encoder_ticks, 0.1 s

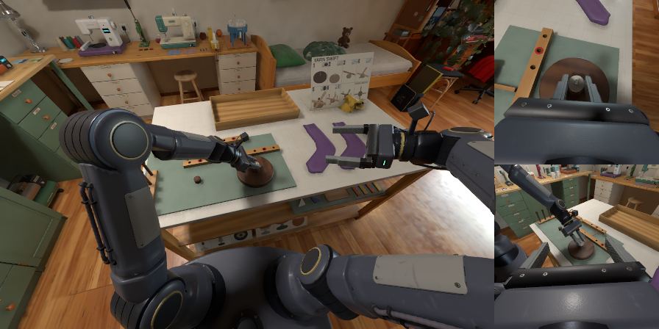R joints 39 -11 -2 109 53 88 66, 352 -273 315, 49 80 -35, 86 -50 5, 110. L joints -26 41 -9 102 59 29 73, 492 -81 75, 20 -69 -69, -96 -28 0, 31. Torso joints 426. Base. Camera 47 -7 633, 62 -5 -78, -8 -100 0
2494,1918,2028,3291,2647,3049,2795,110,1752,2517,1950,3210,2722,2373,2883,31,426,0,0,2048

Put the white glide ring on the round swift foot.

2494,1918,2028,3291,2647,3050,2795,110,1772,2536,1968,3214,2742,2355,2848,0,426,0,0,2048
